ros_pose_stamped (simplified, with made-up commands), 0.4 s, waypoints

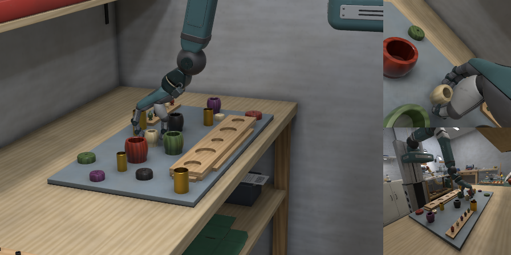R 624 33 47, 0 0 -100, 100 4 0, 44, tips 15 18 125, 24 77 126, 6 78 125. Base. Camera -90 1494 623, 36 -88 -33, -93 -37 -2
pose: {position: {x: 0.6236, y: 0.0327, z: 0.0466}, orientation: {x: 0.694, y: 0.720, z: -0.002, w: 0.001}}
gripper: {position: 0.0444}
thumb: {thumb_x: 0.0153, thumb_y: 0.0178, thumb_z: 0.1245}
index: {index_x: 0.0237, index_y: 0.0767, index_z: 0.1256}
middle: {middle_x: 0.0063, middle_y: 0.0776, middle_z: 0.1253}
base: {forward: 0.0000, left: 0.0000, turn_left: 0.000}

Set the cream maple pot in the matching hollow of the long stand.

pose: {position: {x: 0.6243, y: 0.0328, z: 0.0437}, orientation: {x: 0.694, y: 0.720, z: -0.002, w: 0.002}}
gripper: {position: 0.0301}
thumb: {thumb_x: 0.0153, thumb_y: 0.0231, thumb_z: 0.1245}
index: {index_x: 0.0236, index_y: 0.0671, index_z: 0.1256}
middle: {middle_x: 0.0063, middle_y: 0.0693, middle_z: 0.1252}
base: {forward: -0.0002, left: 0.0000, turn_left: 0.001}
